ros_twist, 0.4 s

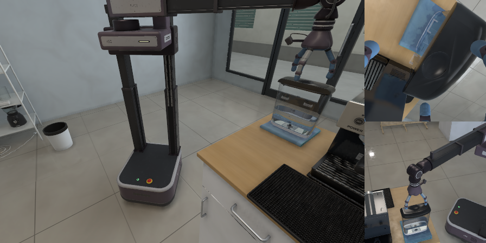R 336 849 280, -1 2 -100, -71 70 2, 129, tips 0 -73 147, 63 36 147, -63 36 147. Camera 1079 489 482, -84 -15 -52, -17 99 -2

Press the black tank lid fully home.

twist: {linear: {x: -0.027, y: -0.080, z: -0.001}, angular: {x: 0.00, y: 0.00, z: 0.00}}
gripper: {position: 0.142}
thumb: {thumb_x: 0.000, thumb_y: -0.020, thumb_z: 0.000}
index: {index_x: 0.017, index_y: 0.011, index_z: 0.000}
middle: {middle_x: -0.020, middle_y: 0.011, middle_z: 0.000}
